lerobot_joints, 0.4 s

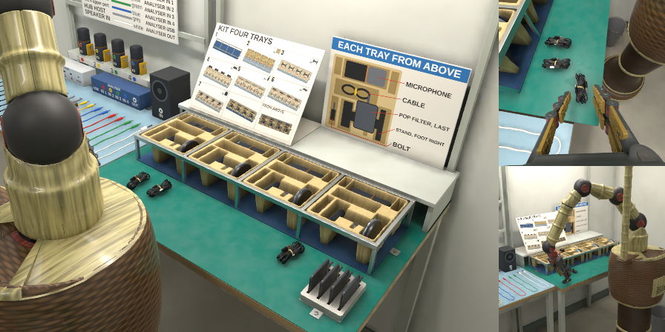R joints -62 39 26 89 -25 53 -20, 339 375 66, 11 -50 -86, -98 -20 -1, 48. Torso joints 285. Base. Camera -349 -710 825, 69 50 -52, 61 -79 4
{"j1.pos": -61.5, "j2.pos": 39.2, "j3.pos": 26.0, "j4.pos": 89.0, "j5.pos": -24.9, "j6.pos": 52.6, "j7.pos": -19.9, "grip.pos": 37, "t1.pos": 284.9, "forward.pos": 0.0, "left.pos": 0.0, "turn_left.pos": 0.0}

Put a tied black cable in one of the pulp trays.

{"j1.pos": -61.5, "j2.pos": 40.9, "j3.pos": 25.0, "j4.pos": 89.6, "j5.pos": -25.5, "j6.pos": 51.4, "j7.pos": -19.6, "grip.pos": 37, "t1.pos": 284.9, "forward.pos": 0.2, "left.pos": -0.1, "turn_left.pos": 0.0}
